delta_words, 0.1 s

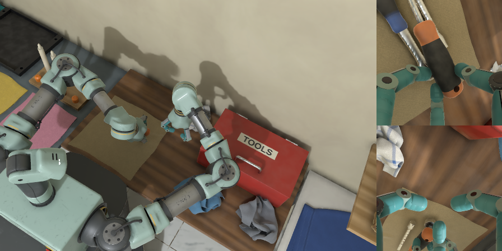R 76 1103 640, 0 100 0, -50 0 -87, 34, tips 0 -25 132, 21 12 132, -22 13 132. L -74 1164 665, 19 88 43, 37 -47 80, 27, tips 0 31 147, 18 -10 145, -9 -9 145. Base. Camera 1232, 9 85 52, 99 -10 0

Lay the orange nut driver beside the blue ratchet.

R right 0 tipaway 0 open 1i500500500m500500500 L left 13 down 1 near 26 ccw 1 close 15t500480493i498512496m508519491 B500500500
